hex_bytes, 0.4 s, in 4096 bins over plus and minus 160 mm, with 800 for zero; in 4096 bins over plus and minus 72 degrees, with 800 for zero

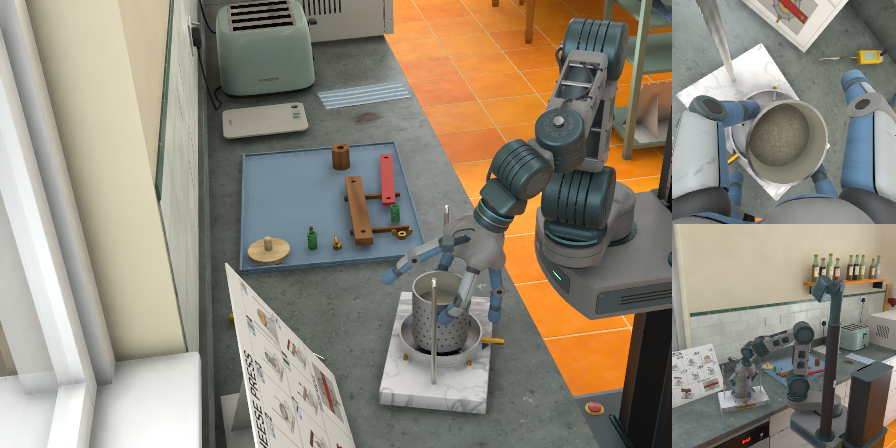R 125 889 1173, -45 89 1, 0 -1 100, 87, tips 0 -52 157, 98 0 155, 0 54 157, -98 0 156. Base. Camera 1927, -3 53 85, 100 6 0

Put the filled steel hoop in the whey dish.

7C67FD8728008008008B18006EC8468008008008009B1882800800800800800800
